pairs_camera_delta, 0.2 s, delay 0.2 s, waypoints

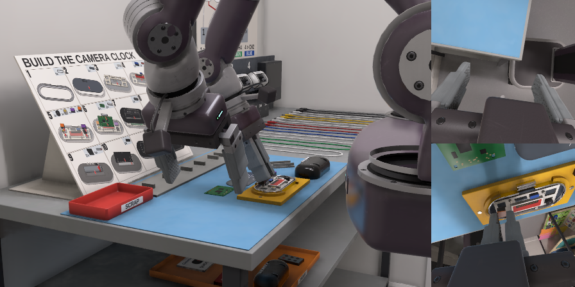R 91 55 1029, 45 89 7, 45 -29 84, 11. L -14 43 731, 22 76 61, 89 10 -44, 94. Base. Camera 1089, 0 -98 -20

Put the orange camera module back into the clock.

R: position x=+4 y=+2 z=+0 rotation rx=+0.4 ry=+0.1 rz=-1.5 grip=-3 | L: position x=+0 y=+0 z=+0 | base forward=+0 left=+1 turn_left=+0.0
